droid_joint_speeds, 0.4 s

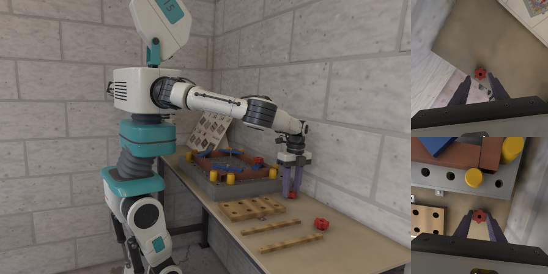R joints 72 67 -86 86 -96 76 120, 465 -437 21, 0 0 -100, 98 -18 0, 41. L joints 95 93 -112 123 81 -76 66, 309 417 52, -1 0 -100, 57 -82 0, 52. Torso joints 389. Base. Camera -353 -1058 424, 54 82 -19, 84 -54 3

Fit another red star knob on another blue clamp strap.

[0.16, 0.06, 0.09, 0.10, 0.05, 0.24, 0.02, 0.76, 0.00, 0.00, 0.00, 0.00, 0.00, 0.00, 0.00, 0.60, 0.000, 0.000, 0.000, 0.000]
